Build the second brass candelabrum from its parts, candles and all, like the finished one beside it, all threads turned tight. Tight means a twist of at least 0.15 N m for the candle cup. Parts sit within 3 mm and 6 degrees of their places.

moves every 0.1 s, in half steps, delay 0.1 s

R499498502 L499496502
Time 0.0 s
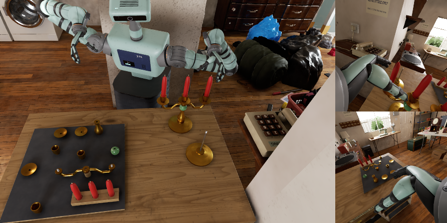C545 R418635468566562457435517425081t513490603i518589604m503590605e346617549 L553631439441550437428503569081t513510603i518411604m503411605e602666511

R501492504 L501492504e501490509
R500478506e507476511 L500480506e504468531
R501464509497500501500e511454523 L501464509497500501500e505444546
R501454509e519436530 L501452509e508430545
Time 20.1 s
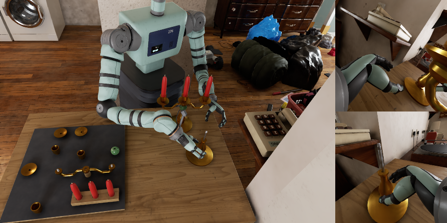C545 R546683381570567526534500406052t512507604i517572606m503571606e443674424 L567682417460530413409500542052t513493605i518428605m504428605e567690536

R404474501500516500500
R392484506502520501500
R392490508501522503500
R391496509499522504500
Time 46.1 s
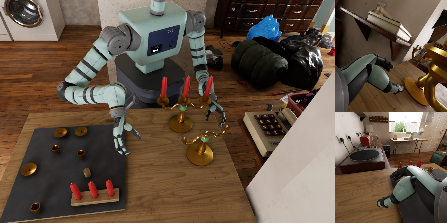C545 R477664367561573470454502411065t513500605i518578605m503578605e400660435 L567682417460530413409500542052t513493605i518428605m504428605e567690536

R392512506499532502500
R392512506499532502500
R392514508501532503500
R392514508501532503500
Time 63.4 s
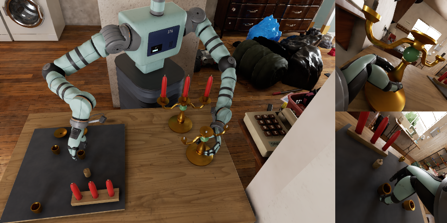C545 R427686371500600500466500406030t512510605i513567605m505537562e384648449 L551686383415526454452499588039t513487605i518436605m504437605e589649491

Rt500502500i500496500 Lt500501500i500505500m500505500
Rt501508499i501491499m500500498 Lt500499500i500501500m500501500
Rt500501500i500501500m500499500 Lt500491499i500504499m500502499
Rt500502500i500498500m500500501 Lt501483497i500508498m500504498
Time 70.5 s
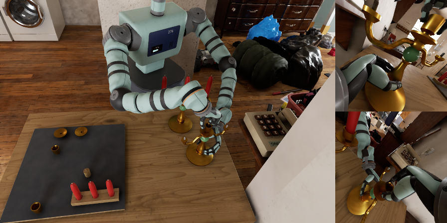C545 R550651383499600501599500516018t512517605i513559605m505538554e467638401 L551686383415526454452500588032t513485605i518441605m503440605e589649491

Rt485504500i514495500m500500502
Rt486508500i513493500
Rt493509500i506492500m500500502
Rt502510500i500491499
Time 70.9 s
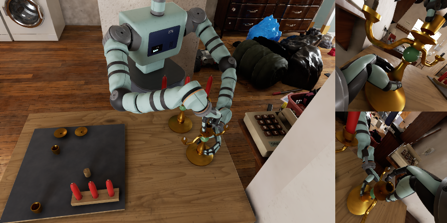C545 R550651383499600501599500516014t496520605i528555606m505538556e467638401 L551686383415526454452500588032t513485605i518441605m503440605e589649491

Rt507511500i495490498
Rt509507501i495492498
Rt508505500i495494498
Rt508504500i494494498
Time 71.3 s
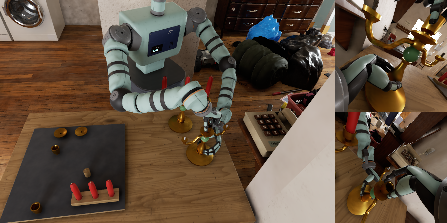C545 R550651382500600501599500516006t499526605i527550605m505538557e467638401 L551686383415526454452500588032t513485605i518441605m503440605e589649491

R501498503t509505499i494495497
Rt509504498i493495497
Rt510505498i493495497m500500501
Rt511506498i493494498
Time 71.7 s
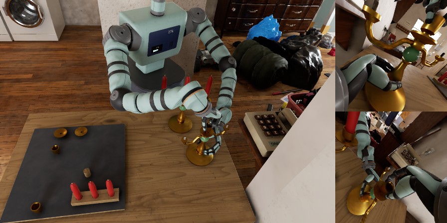C545 R550651383499600501599500516010t503522605i522553605m505538557e467638401 L551686383415526454452500588032t513485605i518441605m503440605e589649491

Rt510508498i493493498
Rt509509498
Rt505500500i497501500
Rt503498500i499503500
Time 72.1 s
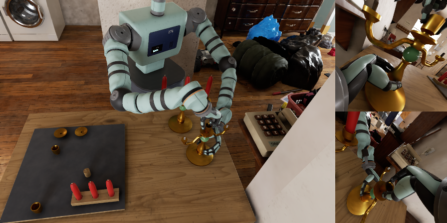C545 R550651382500600501599500516014t512520605i513556605m505538558e467638401 L551686383415526454452500588032t513485605i518441605m503440605e589649491

Rt502496500i499505500
Rt499496500i500504500
Rt492498500i506502500
Rt485503500i513497500
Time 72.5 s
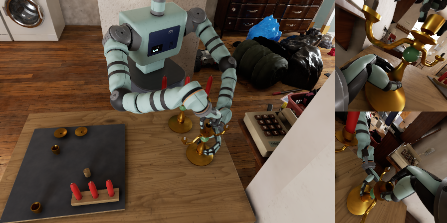C545 R550651382499600501599500516021t513516605i513560605m505538558e467638401 L551686383415526454452500588032t513485605i518441605m503440605e589649491

Rt483507500i515493500
Rt489509499i510492499
Rt498510499i503491499
Rt505511500i497490498
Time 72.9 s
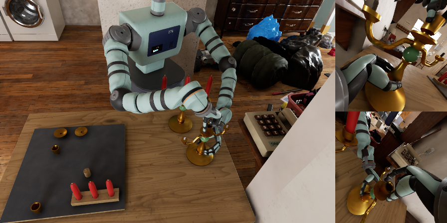C545 R550651382499600501599500516011t496522605i528554605m505538558e467638401 L551686383415526454452500588032t513485605i518441605m503440605e589649491

Rt507510500i494490498
Rt508505500i495493498
Rt508505500i495494498
Rt509504500i494495498
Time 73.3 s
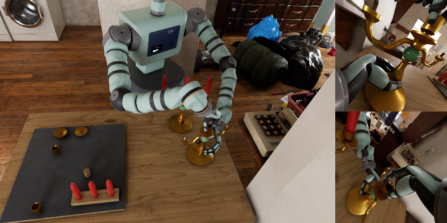C545 R550651382500600501599500516006t499526605i526550605m505538558e467638401 L551686383415526454452500588032t513485605i518441605m503440605e589649491

Rt509504499i493495497
Rt510505499i492495498
Rt511506498i493494497
Rt511507498i494493498
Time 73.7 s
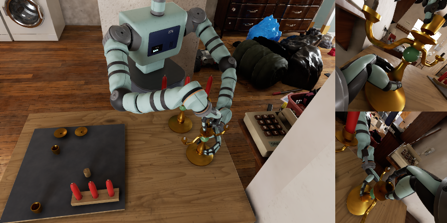C545 R550651382500600501599500516011t504522605i520554605m505538558e467638401 L551686383415526454452500588032t513485605i518441605m503440605e589649491

Rt510508498i495493498
Rt508509498 Lt501480495m501508497
Rt504499500i497502500
Rt503496500i499504500
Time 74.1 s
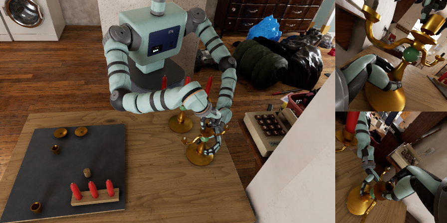C545 R550652382500600501599500516014t512520605i513556605m505538558e467638401 L551686383415526454452500588032t513485605i518441605m503440605e589649491

Rt501495500i499505500
Rt495497500i504503500
Rt488501500i511499500
Rt483506500i515494500
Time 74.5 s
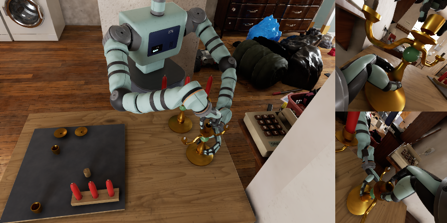C545 R550651382500600501599500516021t511515605i514560605m505538558e467638401 L551686383415526454452499588032t512485605i518441605m504440605e589649491

Rt486508499i513493500
Rt494509499i506492499
Rt503510500i499491499
Rt507511500i494489498
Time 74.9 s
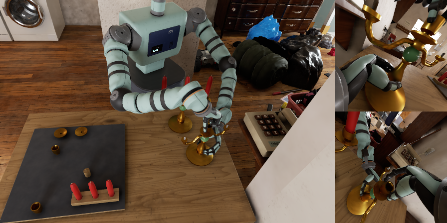C545 R550651382499600501599500516009t496523605i528553605m505538558e467638401 L551686383415526454452499588032t512485605i518441605m504440605e589649491

Rt508507500i494492498
Rt508505500
Ri494494498
Rt509504499i494494497 Lt503479495m501507498
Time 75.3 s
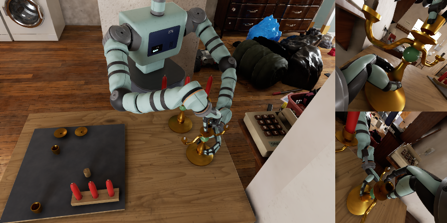C545 R550651382500600501599500516006t499525605i526551606m505538558e467638401 L551686383415526454452499588032t512485605i518441605m504440605e589649491

Rt510504499i493495497
Rt512505498i493494497
Rt512506498i493494497
Rt511507498i494493497
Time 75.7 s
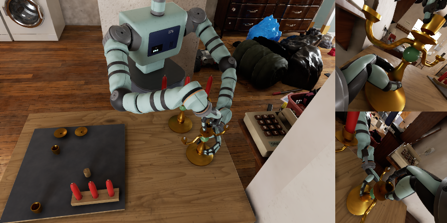C545 R550652382499600501599500516012t505521605i519555605m505538558e467638401 L551686383415526454452499588032t513485605i518441605m504440605e589649491

Rt509509498i496492498
Rt505500500i497501500
Rt503497500i498503500
Rt502495500i499505500
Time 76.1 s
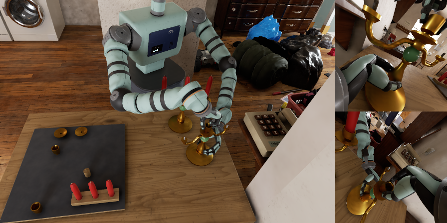C545 R550652382500600501599500516016t512519605i513557605m505538558e467638401 L551686383415526454452499588032t513485605i518441605m504440605e589649491

Rt498497500i502503500
Rt490499500i508501500
Rt484504500i514496500
Rt484508499i514493500
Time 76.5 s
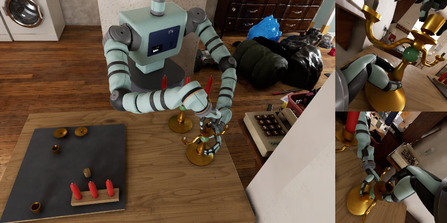C545 R550651382499600501599500516021t508516605i517560605m505538558e467638401 L551686383415526454452499588032t513485605i518441605m504440605e589649491

Rt491509500i509492500
Rt499510500i501491499
Rt506510500i496490498
Rt508510500i494490498
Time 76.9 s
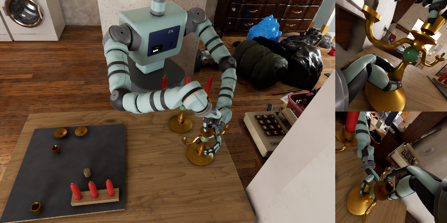C545 R550651382499600501599500516007t497525605i527551605m505538558e467638401 L551686383415526454452499588032t513485605i518441605m504440605e589649491

Rt508505500i495493498
Rt508504500i495494498
Rt509504500i494495498
Rt510504499i493495497
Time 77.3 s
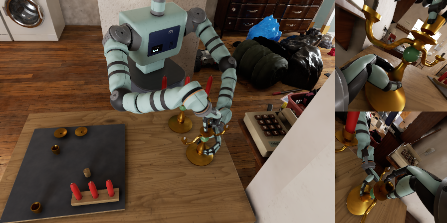C545 R550651382500600501599500516007t499525605i525551605m505538558e467638401 L551686383415526454452499588032t513485605i518441605m504440605e589649491

Rt511505499i492495497
Rt512506498i493494497
Rt511507498i493493497
Rt510508498i495492498
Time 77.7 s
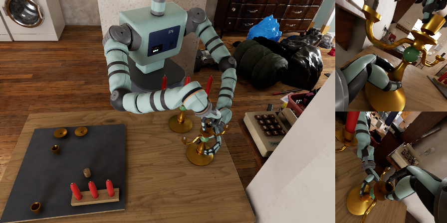C545 R550652382499600501599500516013t506521605i517555605m505538558e467638401 L551686383415526454452499588032t513485605i518441605m504440605e589649491

Rt508509498
Rt504498500i498502500
Rt503495500i499505500
Rt501496500i500504500
